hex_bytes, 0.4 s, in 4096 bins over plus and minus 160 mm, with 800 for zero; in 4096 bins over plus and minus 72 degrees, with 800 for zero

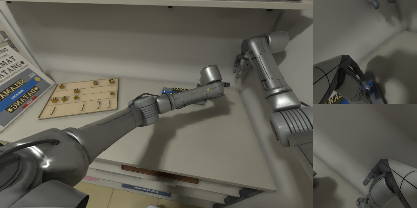R 443 405 642, 0 100 0, 9 0 100, 21, tips 14 25 134, 16 77 135, 7 47 80, -11 43 71. L 278 534 608, 0 100 0, -21 0 -98, 12, tips 16 -31 123, 18 -71 124, 7 -47 80, -10 -43 71. Base. Head 18 45. Camera 1371, 0 71 70, 100 0 0

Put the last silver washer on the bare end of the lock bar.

800800800800800800CD28008008008008008008008008008008008005088D56AC8018008A4E21800800800800800800800800800800800800800800800800800
